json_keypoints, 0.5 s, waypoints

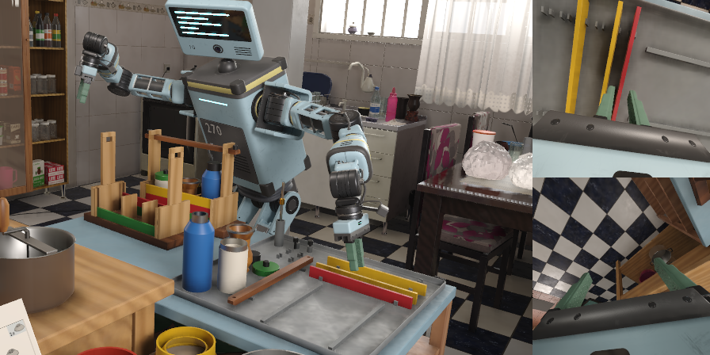R 490 -369 1136, 23 -8 -97, 33 94 0, 110. L 301 832 858, -7 25 -97, 97 24 -1, 24. Base. Camera 1411 1678 1397, -66 -72 -23, -75 66 7
{"right": {"points": [463.1, -359.6, 1252.4, 469.1, -430.1, 1135.7, 511.9, -307.3, 1136.1]}, "left": {"points": [309.6, 802.1, 973.4, 322.7, 837.4, 857.4, 280.2, 826.8, 857.6]}, "base": [0.0, 0.0, 0.000]}

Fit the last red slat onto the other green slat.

{"right": {"points": [463.2, -359.3, 1252.1, 469.1, -429.8, 1135.4, 512.0, -307.1, 1135.9]}, "left": {"points": [307.6, 812.8, 929.3, 320.8, 848.2, 813.3, 278.3, 837.7, 813.5]}, "base": [-0.1, 0.0, 0.000]}
